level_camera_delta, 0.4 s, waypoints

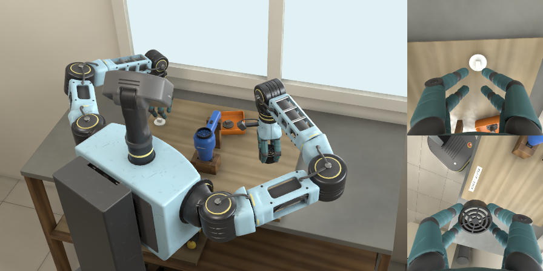R 133 1202 1290, 0 100 0, -7 0 100, 39, tips 19 -27 130, 19 28 131, -19 28 131, -19 -28 131. L -221 1362 1701, 0 100 -1, 35 1 94, 21, tips 19 19 131, 19 -19 131, -19 -19 131, -19 19 131. Base. Camera 1444, -3 66 75, 100 5 0

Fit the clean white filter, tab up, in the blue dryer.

R500500500500500500485t498523493i502462482m502461481r502539481 L503542505501502500501t500499500i500500500m500500500r500500500 B500500500
